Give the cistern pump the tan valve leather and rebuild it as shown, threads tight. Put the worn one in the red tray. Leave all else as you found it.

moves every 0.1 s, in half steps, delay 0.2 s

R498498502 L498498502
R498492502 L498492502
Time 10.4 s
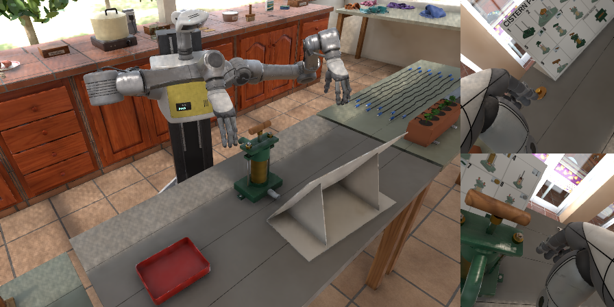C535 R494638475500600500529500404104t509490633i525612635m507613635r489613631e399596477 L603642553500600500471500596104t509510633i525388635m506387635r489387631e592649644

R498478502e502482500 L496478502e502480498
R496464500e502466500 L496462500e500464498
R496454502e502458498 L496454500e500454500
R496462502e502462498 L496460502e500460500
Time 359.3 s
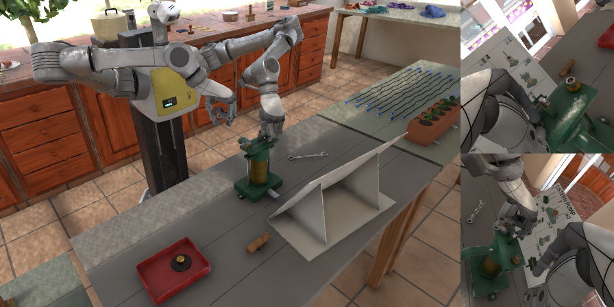C535 R491618459500600500600500492011t515531634i516570635m507547580r489543571e377570460 L527644476492600497471501596000t518461622i519437623m507453576r489457568e557583585

Lt500497499i500502500m500500497r500499497
Lm500499498
Lr500499500
Lm500500501
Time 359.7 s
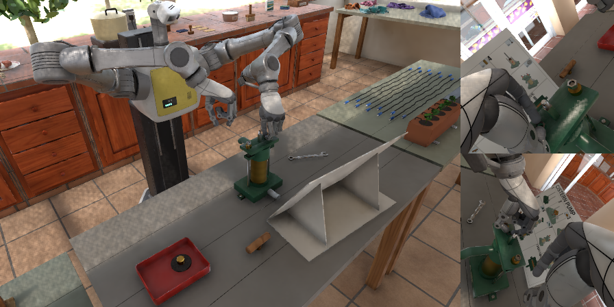C535 R491618459500600500600500492011t515531634i516570635m507547580r489543571e377570460 L527643476492600497471501596000t518460622i519437623m507453573r489456564e556582585

hold
L498494502
L498482504
L500472504500498500500e492482501
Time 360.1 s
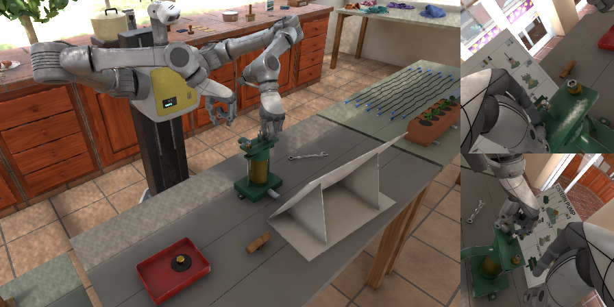C535 R491618459500600500600500492011t515531634i516570635m507547580r489543571e377570460 L527643476492600497471501596000t518460622i519437624m507453573r489455564e556582585

L500470506498492502500
L502476506498486504500
L505486508496480504500
L507494510496474506500
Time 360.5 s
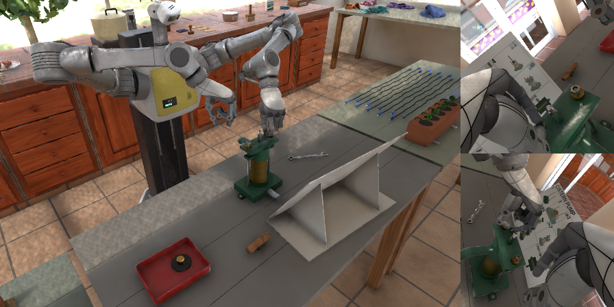C535 R491618459500600500600500492011t515531634i516570635m507547580r489544571e377570460 L527638476491600496469501595000t518460622i519437624m507453573r489455564e555579586

L507500512496472506500
L507500512496474506500
L505500512494474506500
L505498512494474506500
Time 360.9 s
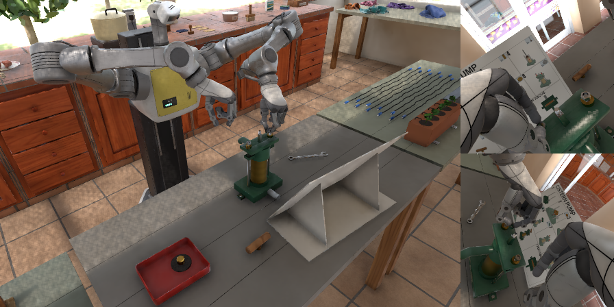C535 R491618459500600500600500492011t515531634i516570635m507547580r489543571e377570460 L528637477488599492453501588000t518460622i519437624m507453573r489455564e556579588

L505498512496474506500
L505498512496474506500
L505498512496474506500e498496498
L505500510496476506500e498496498
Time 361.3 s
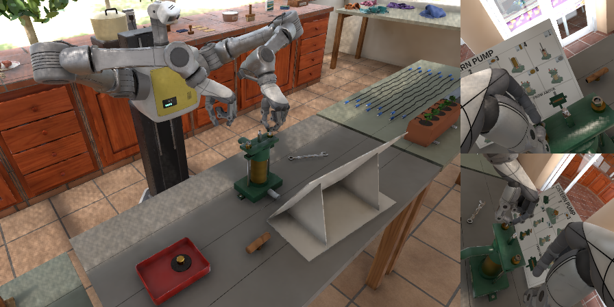C535 R491618459500600500600500492011t515531634i516570635m507547580r489543571e377570460 L530637479485598486437501578000t518460622i519437624m507453573r489455564e556579589

L505502508496480504500
L502506506498486504500
L500504504500492502500
L500500504500498500500
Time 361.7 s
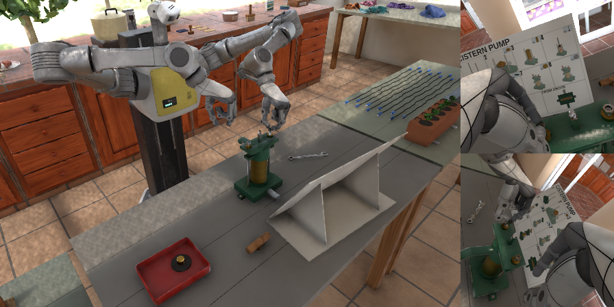C535 R491618459500600500600500492011t515531634i516570635m507547580r489543571e377570460 L531637480484597481425500566000t518460622i519437624m507453573r489455564e556579589

hold
hold
L498504502
L498510502t500498500i500503498r500500501
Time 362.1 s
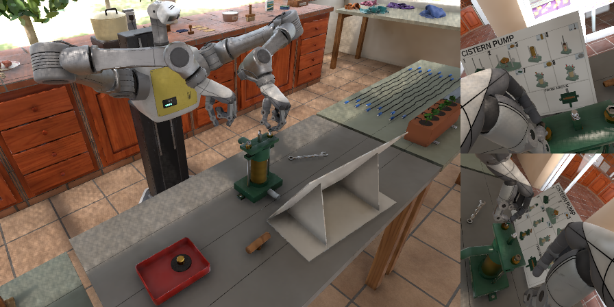C535 R491618459500600500600500492011t515531634i516570635m507547580r489543571e377570460 L531638481484597480423500564000t518460622i519437624m507453573r489455564e556579589

L498512502
L500508502
L500504502
hold
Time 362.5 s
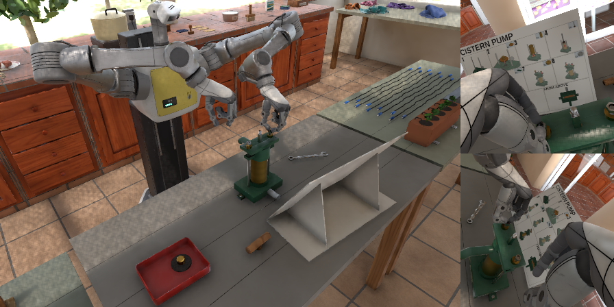C535 R491618459500600500600500492011t515531634i516570635m507547580r489543571e377570460 L531640481484597480423500564000t518460623i519438623m507453573r489455565e557580589

hold
hold
L498502502498498500500t500499500i500501500
L498502502498500500500t500501500i500499500
L500502502500504500500
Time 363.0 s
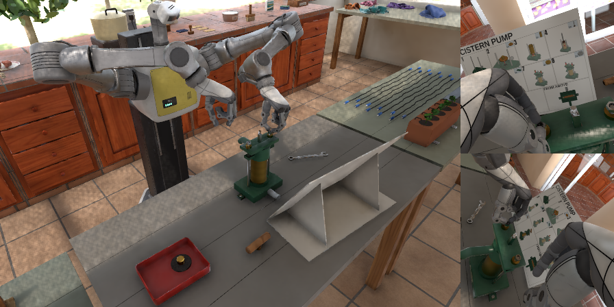C535 R491618459500600500600500492011t515531634i516570635m507547580r489543571e377570460 L531640481484597480423500564000t518460623i519438623m507453573r489455565e557580589

Lt500502500i500499500
L500498502500500500500i500498500
L498488502500498500500t499504500i499496500
L498476502t499508500i499493501m500500502r500501502
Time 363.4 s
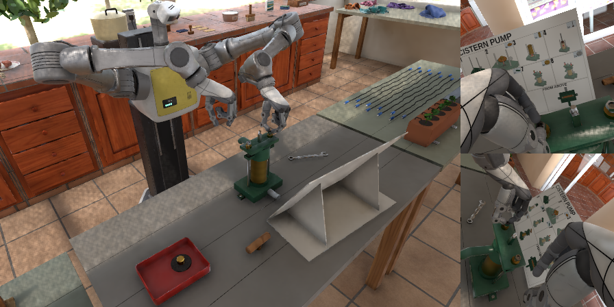C535 R491618459500600500600500492011t515531634i516570635m507547580r489543571e377570460 L531640480483597480424500565001t518462622i519437623m507453573r489455565e557581589

L498472502m500501503r500501504
L498474502t499504500i499497501m500500505r500501504
L498482502m500500505r500500503
Lr500500502
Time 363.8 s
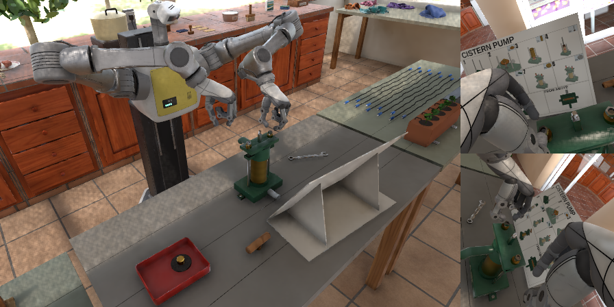C535 R491618459500600500600500492011t515531634i516570635m507547580r489543571e377570460 L531636480484597480423500564011t516469622i518430624m507454575r489456568e557579589

hold
Lr500500501
hold
Lt499503503i499495504
Lt497514510i498482511
Lt494529512i497468511m500500501
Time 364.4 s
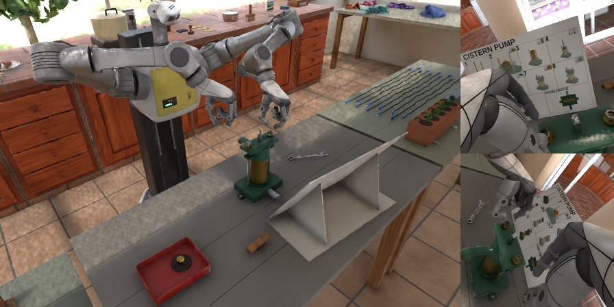C535 R491618459500600500600500492011t515531634i516570635m507547580r489543571e377570460 L531635480484597480423500564012t516469623i518429624m507453579r489456571e556578590

Lt494534507i500466505
Lt495527500
hold
hold
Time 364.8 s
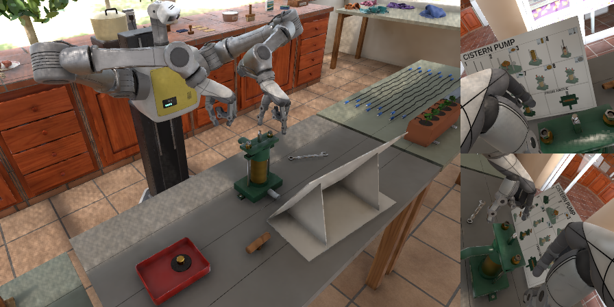C535 R491618459500600500600500492011t515531634i516570635m507547580r489543571e377570460 L531635480484597480423500564061t510500635i515393635m507453580r489456571e556578590

Li500499500
Lt500501500
hold
R494500500500498500500 L500496502500498500500t501495501i500502501
R473512488500490500500 L500488502502490500500t502491501i500504501
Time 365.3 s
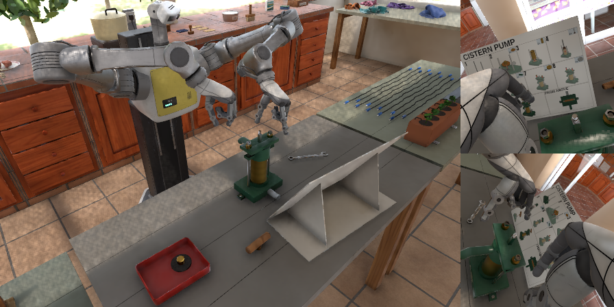C535 R491618459500600500600500492011t515531634i516570635m507547580r489543571e377570460 L531635480484597480423500564073t509510633i516388634m507453580r489456571e556578590

R450524474500482500500 L498480502504482498500t502489501i500508501
R429534461500476500500e445532492 L494478500506476498500t502489500i500509500e476472472
R419540458500472500500e441534494 L494482498508472497500t502489500i500510500
R427536463500474500500e450532496 L496486500508470497500t502490500i500510500
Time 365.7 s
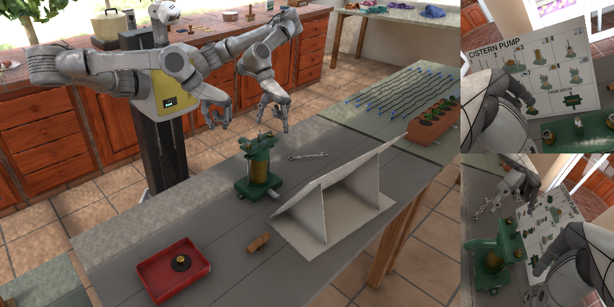C535 R486621457500600500600500499011t515531634i516570635m507547580r489543571e372573459 L531633481485597480419500559062t510501634i516394636m507453580r489456571e555576588

R444528472500480500500 L498490500508470497500t502490500i500510500
R471512486500488502500 L500488502508468497500t502489500i500510500
L500490502508468497500t502490500i500510500
L500488502508468497500t502491500i500510500
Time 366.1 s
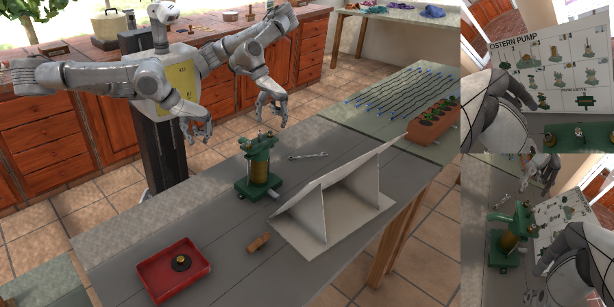C535 R471629449501600500599499516011t515531634i516570635m507547580r489543571e361579458 L531630480490598483409498541042t512489634i516407636m507453580r489456571e549571582

L498490502510468497500t501492500i500511499
L496490500510468495500t501493500i500511499
L496490500508470495500t501493500i500505500
L498490500508470497500t500498500i500504500
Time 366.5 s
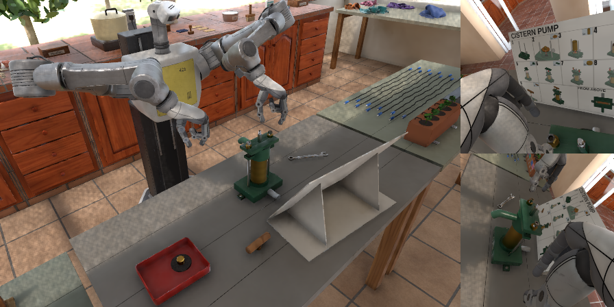C535 R470629448500600500598500518011t515531634i516570635m507547580r489543571e360580458 L531628480495599487402498518024t514477634i516420636m507453580r489456571e543568574

L500490502508468497500t501497500i500504500
L500492500508468499500t500501500i500501500e463494459
L500496500508468499500t500495499i500505499m500500498r500500499e461496459
L500498500508470499500t500499500i500501500m500499500r500500501e457492461
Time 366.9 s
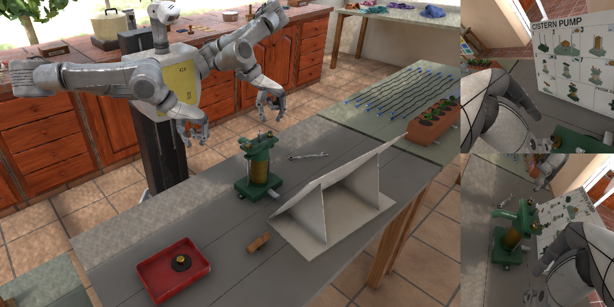C535 R470629448500600500598500518011t515531634i516570635m507547580r489543571e360580458 L531627480500600492400499496015t515472634i517427635m507453580r489456571e536566567

L500502502508470499500e453488463
R500498502 L500504502508474501500t500496499i500504499m500500499r500500499e453488467
L500512502506478502500t500500501i499500500m500500501r500501500e462494471
L500526502t500499500i500501500m499500500e480506477
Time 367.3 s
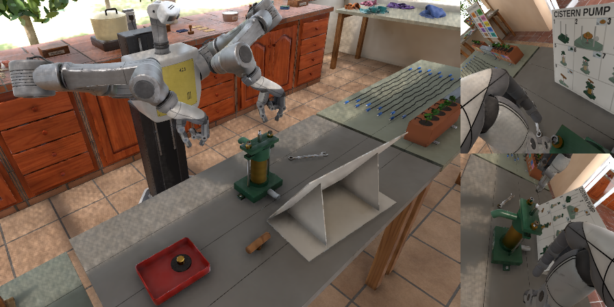C535 R470629448500600500598500518011t515531634i516570635m507547580r489543571e360580458 L531627480501600497404500474013t515470634i517429635m507453580r489456572e528563560

L500534502500496500500t500496499i501504499m500500498r500500498e497514484
L500524504t500499500i500500501m499500500r500499500
L500508504t500501501m500500501
Li499497501
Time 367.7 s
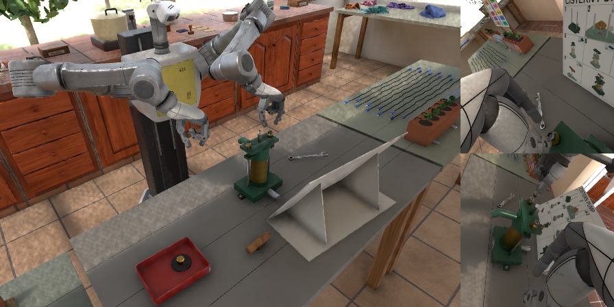C535 R470629448500600500598500518011t515531634i516570635m507547580r489543571e360580458 L531632479500600500407500464009t516468634i517431635m507453579r489457571e523563557

Lt500502500r500500501
hold
hold
R502498504
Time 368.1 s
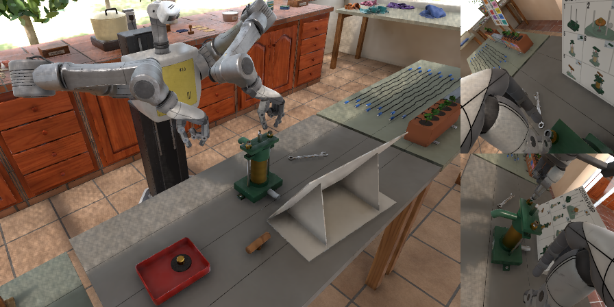C535 R470629448500600500598500518011t515531634i516570635m507547580r489543571e360580458 L531633479500600500407500464011t515469634i516430636m507453580r489456571e523563556

R504498506
hold
hold
hold
L500512504500502500500
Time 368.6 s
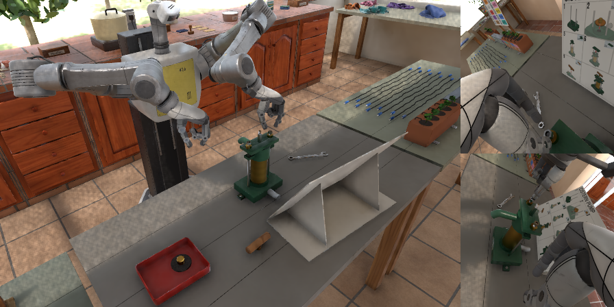C535 R471629448500600500598500518011t515531634i516570635m507547580r489543571e361580458 L531633479500600500407500464012t515469634i516430636m507453580r489456572e523563556

L500524506
L500528506500502500500
L500522504
L500512504
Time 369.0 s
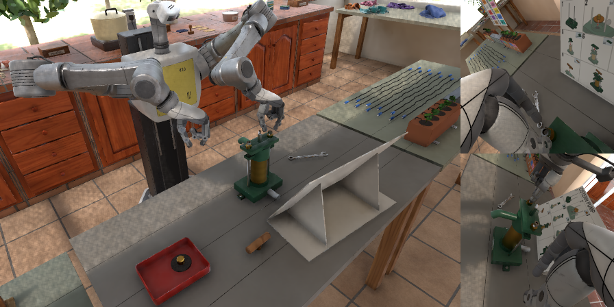C535 R471629448500600500598500518011t515531634i516570635m507547580r489543571e361580458 L531636480500600500406500465012t515469634i516430636m507453580r489456572e524564556

hold
hold
Lt500499500i500502500
L500498502500498500500t501495500i501505500
L500500502500500500500
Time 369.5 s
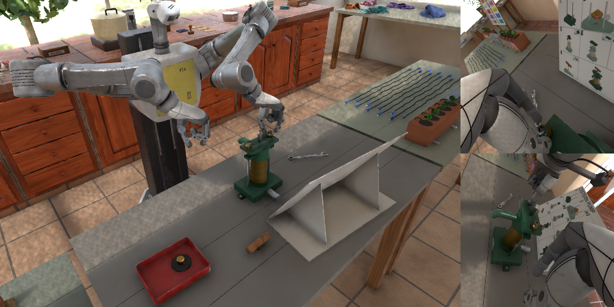C535 R471629448500600500598500518011t515531634i516570635m507547580r489543571e361580458 L531639480500600500406500465012t515469634i516430636m507453580r489456572e525566556

L500500502500502500500i500506500
Lt501497500i500505500
Lt500497500i500506500
L498498504498510500500t501496500
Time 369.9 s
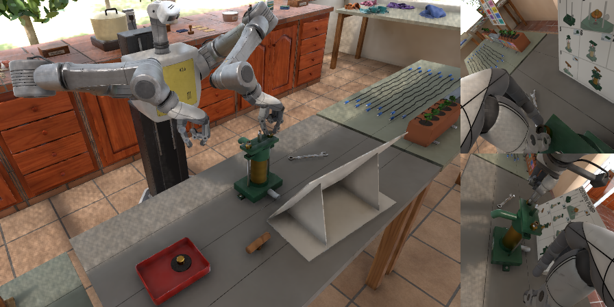C535 R471629448500600500598500518011t515531634i516570635m507547580r489543571e361580458 L531639480500600500406500466004t516465634i517436636m507453580r489456572e525566556

L498498504498520500500t500496499i501506498r500500499
L500498504500534500500t501492497i502511495m500500497r500500497
L500498504500550500500t501487495i503516493
L500498504500578500500t501487496i503515495m500500496r500500497e546494555
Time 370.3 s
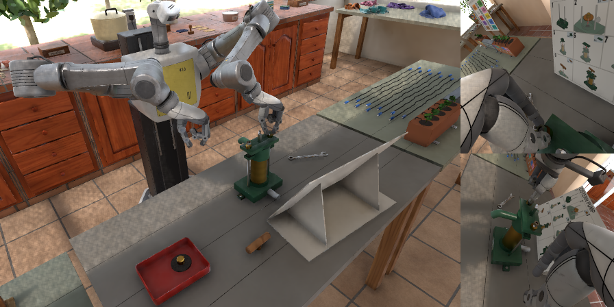C535 R471629448500600500598500518011t515531634i516570635m507547580r489543571e361580458 L531639480500600500403500475002t516463634i517437636m507453580r489456571e526565557

L500498504498602500500t501487496m500500497r500500497
L498496504498614502500t501487496m500500497r500500497
L500498504498618502500t501487496m500500497r500500497e579526590
L500498504498618502500t501488496m500500497r500500497
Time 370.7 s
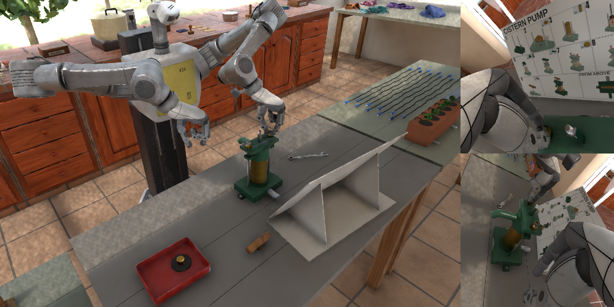C535 R471629448500600500598500518011t515531634i516570635m507547580r489543571e361580458 L531639480501600501406501533001t516463634i518439636m507453575r489456567e535564568

L498498504498616502500t501487496m500500497r500499497
L500498504498612502500t501488496i501515494m500500497r500499497e549538560
L500498504498606502500
L500496504498600504500t501488496m500500497r500499498
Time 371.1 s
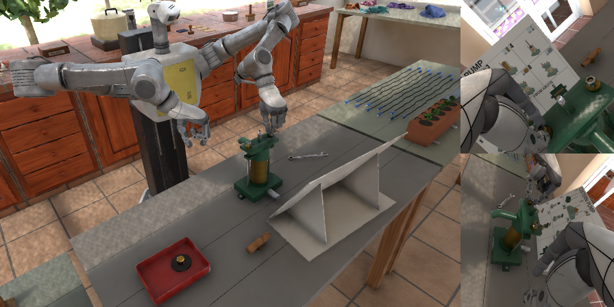C535 R471629448500600500598500518011t515531634i516570635m507547580r489543571e361580458 L531639480501600501461499592001t517462634i518438636m507453572r489456563e550570585

L502496504498596504500e532564500
L502498504498596502500
L502498504500602502500t501488496m500499499r499499499
L502496504502610502500
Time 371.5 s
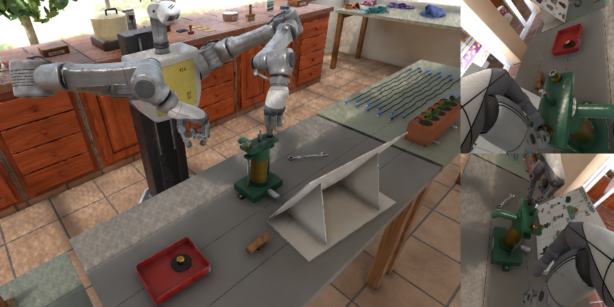C535 R471629448500600500598500518011t515531634i516570635m507547580r489543571e360580458 L531639480501600500531500595001t517462634i517438636m507452569r489454561e556578590

L502496504502616504500t501489496m500499499
L500498504502618504500t501489496e457556387
L500498504502618502500t501489497
L500496504502608502500t501490497
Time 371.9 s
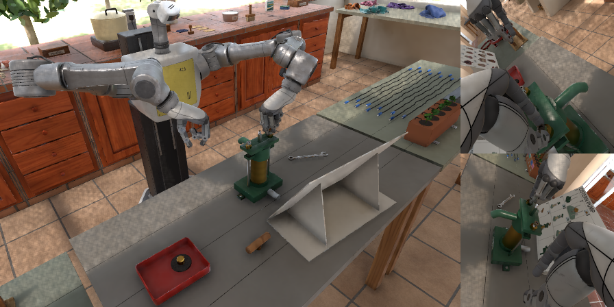C535 R471629448500600500598500518011t515531634i516570635m507547580r489543571e360580458 L531639480501600499589500546001t517461633i517437636m507451568r488453560e558594578

L500498504502566502500t501490497
L500498504502526500500t501490497
Lt501489496i503516494
Lt501489497
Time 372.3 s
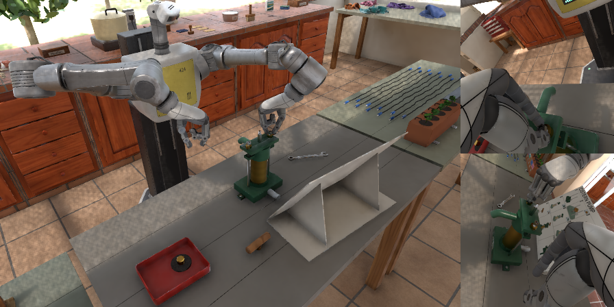C535 R471629448500600500598500518011t515531634i516570635m507547580r489543571e361580458 L531639480499600499599501487001t517461634i517437636m507451568r488453560e547600559

Lt500493498i502511496
L500498504502498500500t500498499i500503499
Lt500501500i499500500
Li500499500
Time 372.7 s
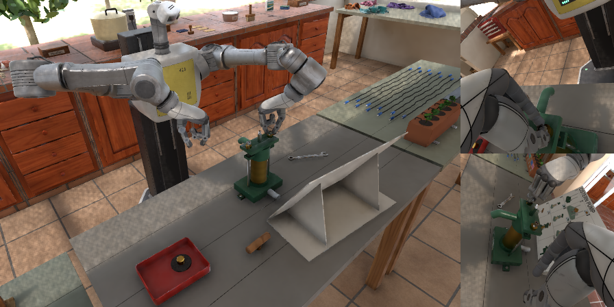C535 R471629448500600500598500518011t515531634i516570635m507547580r489543571e361580458 L531639480500600500599500486001t517462634i517437636m507451568r488453560e546600557

L500498504500490500500t500501500e502496502
L500498502500450500500t500501500i500500499e531490544
L500498504500408500500t499503500i499497500
L503498508500386500500t499506500i499493499m500500502r500502504e563476610
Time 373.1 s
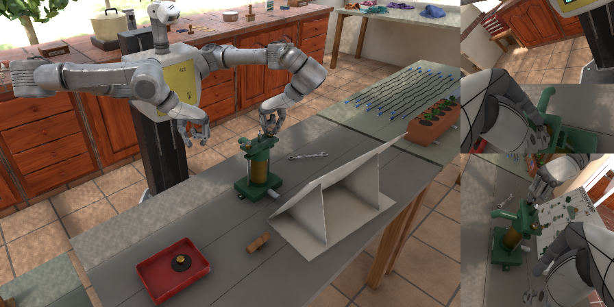C535 R471629448500600500598500518011t515531634i516570635m507547580r489543571e361580458 L531639480500600500600500493004t516463634i517435636m507451568r488453560e546600558

L501496508498382500500t499505500m500502508r501503507e546456609
L498496504496384500500t500502500i500497499m500501505r501502508e525438596
L496498502496388500500i500501500m500501508r500501506
L496498502494396502500m500500506r500500504e484410553
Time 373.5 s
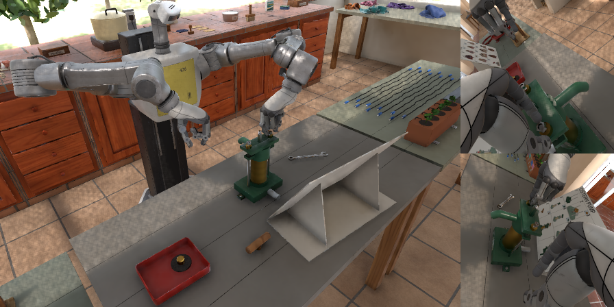C535 R471629448500600500598500518011t515531634i516570635m507547580r489543571e360580458 L531639480501600502575498566012t515468634i516429635m507453572r489456565e557593578

L496498502494402500500r500500503
L496496504496404500500t500501500
L498498504498404500500m500500501
L498498502498402500500
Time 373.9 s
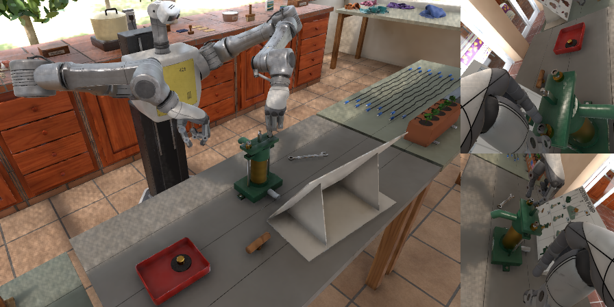C535 R471629448500600500598500518011t515531634i516570635m507547580r489543571e361580458 L531639480500600501512499599010t516468634i516430635m507453579r489456571e555575590

L500498500498394498500e454464447
L498498500500386498500
L498498502500382496500e427464411
L498496502502382496500
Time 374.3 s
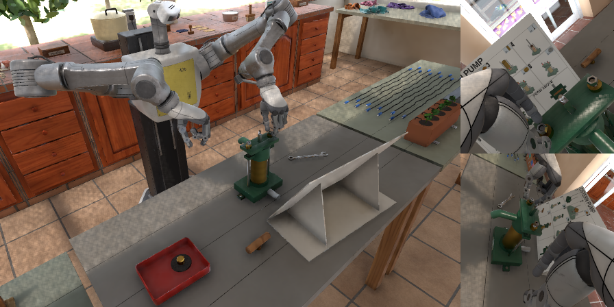C535 R471629448500600500598500518011t515531634i516570635m507547580r489543571e361580458 L531639480499600500443499582011t515469634i516430635m507453579r489456571e548566585

L498496502502382496500e414486398
L498498502502380498500
L500498502502382498500e408510401
L500498502504382498500
